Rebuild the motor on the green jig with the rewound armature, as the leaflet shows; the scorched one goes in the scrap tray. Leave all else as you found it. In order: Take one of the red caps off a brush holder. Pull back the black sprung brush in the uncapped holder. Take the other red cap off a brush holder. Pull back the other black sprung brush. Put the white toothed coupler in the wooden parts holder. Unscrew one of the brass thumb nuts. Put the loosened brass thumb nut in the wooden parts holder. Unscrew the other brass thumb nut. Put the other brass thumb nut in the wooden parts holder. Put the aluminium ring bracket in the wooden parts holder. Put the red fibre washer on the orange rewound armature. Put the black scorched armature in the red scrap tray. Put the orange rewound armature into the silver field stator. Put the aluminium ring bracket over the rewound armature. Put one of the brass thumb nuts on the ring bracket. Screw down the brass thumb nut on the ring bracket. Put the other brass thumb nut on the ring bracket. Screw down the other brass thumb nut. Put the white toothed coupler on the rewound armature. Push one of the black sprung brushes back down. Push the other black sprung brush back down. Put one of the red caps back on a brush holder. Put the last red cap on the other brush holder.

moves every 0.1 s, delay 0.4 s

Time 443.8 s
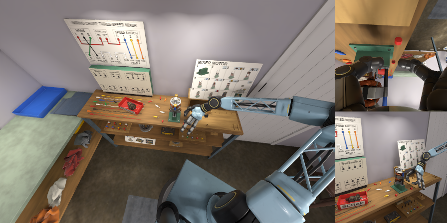C554 R534687368441581507489500401029t500473658i530624657m500525660r470622659e654577298

hold
hold
R500502500
R500505500500501500500
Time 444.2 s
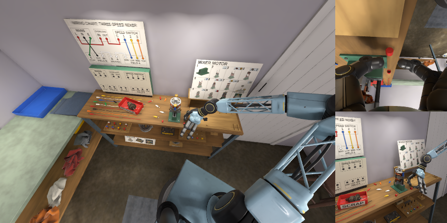C554 R534694364448585506489500401029t500473658i530624657m500525660r470622659e648571301

R500506501500502500500
R500506501500502500500
R499506500
R499507499500501500500
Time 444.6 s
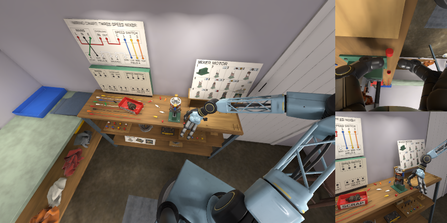C554 R535694364448585506489500401029t500473658i530624657m500525660r470622659e648571301

R499506499
R500506499
R500506499
R500505499
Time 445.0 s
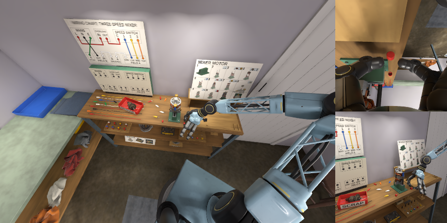C554 R535696364448585507487500401029t500473658i530624657m500525660r470622659e647571302

R499504499
hold
R500502499
R500502499
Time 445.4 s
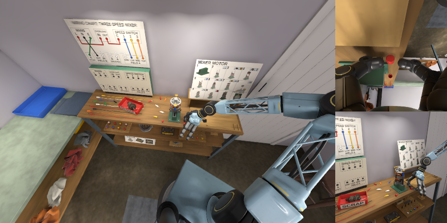C554 R535699364448585507487500401029t500473658i530624657m500525660r470622659e646572303

hold
R499502499
R499502499
R500500499
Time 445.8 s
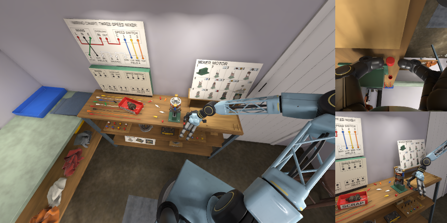C554 R535700364448585507486500401029t500473658i530624657m500525660r470622659e646573304

hold
hold
R499501499
hold
hold
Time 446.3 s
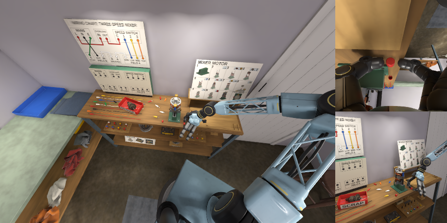C554 R535700364448585507486500401029t500473658i530624657m500525660r470622659e646573304

Rt500501500m500499500r500502498
R500500499t500504500m500496500
Rt500505500m500495500
Rm500495500r500503497
Rt500503500m500495500
Rt500503500m500495500
R500496499t500503500m500495500
